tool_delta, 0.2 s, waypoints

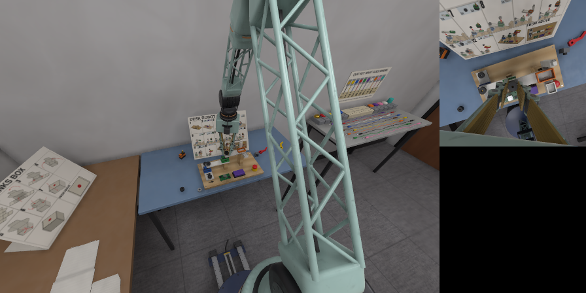R 43 659 708, 0 100 0, 99 0 -13, 26. Base. Camera 826, 0 66 75, 100 0 0

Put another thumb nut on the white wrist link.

R500500502500500541474 B500500500
